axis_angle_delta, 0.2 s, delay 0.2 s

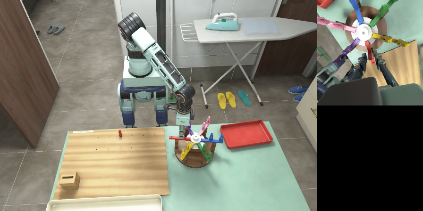R 472 207 158, -1 0 -100, 99 -16 -1, 26. Base. Camera 1163 82 1131, -67 1 -74, 4 100 -2

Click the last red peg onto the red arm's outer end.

position: -0.6 -1.9 5.2; rotation: 0.05 -0.14 0.99 0.3; gripper: 3.8
base: 0.0 0.0 0.0
